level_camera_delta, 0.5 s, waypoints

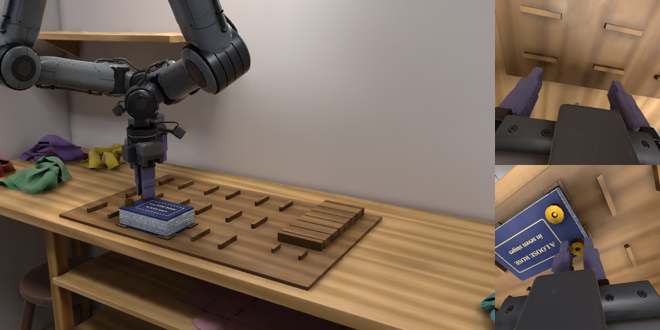R -237 380 1144, 0 100 0, -62 0 79, 19. L -267 362 1352, 0 100 0, -54 0 -84, 94. Base. Camera 452, 0 27 96, 100 0 0

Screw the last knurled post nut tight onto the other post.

R500500500500577500492 L500500500 B500500500
